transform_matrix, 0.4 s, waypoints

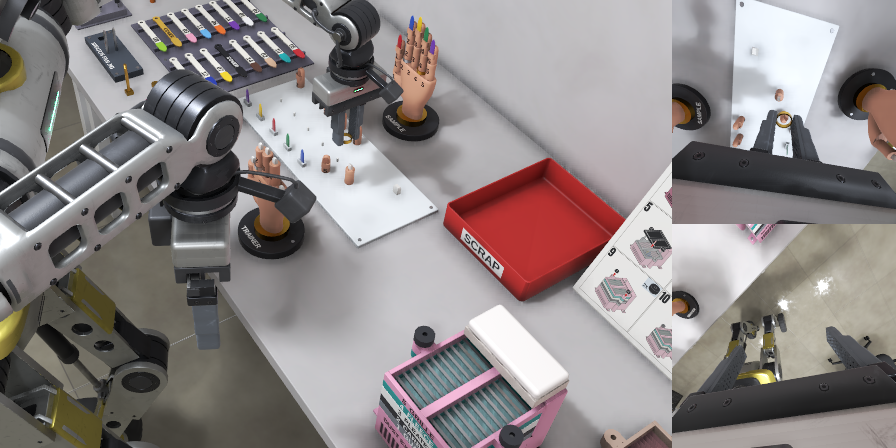R 296 -274 1157, 0 0 -100, 0 -100 0, 110. L 504 237 918, 1 0 -100, -89 -46 -1, 21. Base. Camera 334 -767 1758, 11 68 -72, 99 -10 6
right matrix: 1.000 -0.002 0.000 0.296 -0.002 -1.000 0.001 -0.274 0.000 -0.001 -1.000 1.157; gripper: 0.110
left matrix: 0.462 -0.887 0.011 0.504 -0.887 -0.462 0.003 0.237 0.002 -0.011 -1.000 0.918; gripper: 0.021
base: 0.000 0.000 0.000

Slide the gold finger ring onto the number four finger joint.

left matrix: 0.462 -0.887 0.003 0.402 -0.887 -0.462 -0.001 0.137 0.003 -0.002 -1.000 1.001; gripper: 0.017
